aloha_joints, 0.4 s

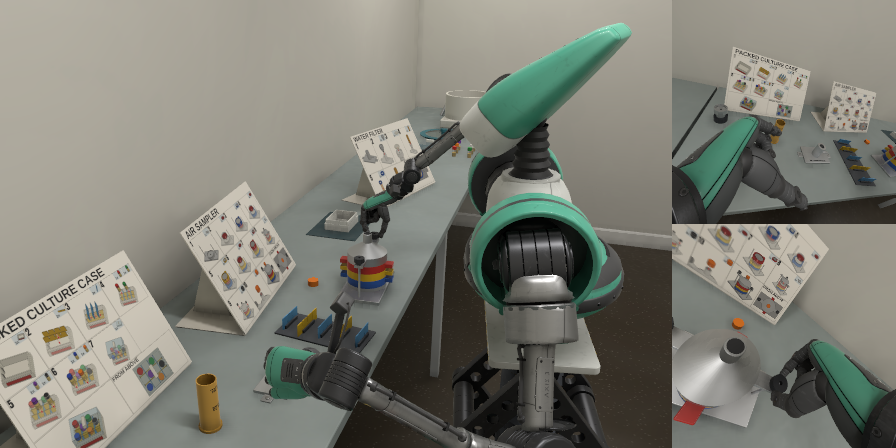R joints 10 120 -50 107 99 -9 17, 365 -563 133, 0 -2 -100, 98 -20 0, 13, tips 16 27 124, 15 64 125, 7 45 63, -10 42 56, -22 42 51. L joints -6 27 36 122 86 -86 21, 377 284 242, 0 -82 -57, -100 1 -1, 68, tips 15 9 124, 15 -103 125, 6 -44 74, -10 -40 66, -21 -39 60. Torso joints 348. Base. Camera 154 1136 828, 17 -92 -36, -98 -18 -1
[-0.111, 0.464, 0.622, 2.129, 1.499, -1.502, 0.367, 0.71, 0.015, 0.009, 0.124, 0.015, -0.103, 0.125, 0.006, -0.044, 0.074, -0.010, -0.040, 0.066, -0.021, -0.039, 0.060, 0.173, 2.086, -0.880, 1.862, 1.724, -0.162, 0.298, 0.13, 0.016, 0.027, 0.124, 0.015, 0.064, 0.125, 0.007, 0.045, 0.063, -0.010, 0.042, 0.056, -0.022, 0.042, 0.051, 0.348, 0.000, 0.000, 0.000]

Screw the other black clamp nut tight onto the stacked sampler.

[-0.108, 0.465, 0.620, 2.126, 1.499, -1.502, 0.366, 0.70, 0.015, 0.010, 0.124, 0.015, -0.103, 0.125, 0.006, -0.044, 0.073, -0.010, -0.040, 0.066, -0.022, -0.039, 0.060, 0.345, 2.021, -0.940, 1.930, 1.091, -0.382, 1.030, 0.00, 0.020, 0.050, 0.117, 0.018, 0.046, 0.119, 0.007, 0.045, 0.063, -0.010, 0.043, 0.057, -0.021, 0.041, 0.052, 0.348, 0.000, 0.000, 0.000]
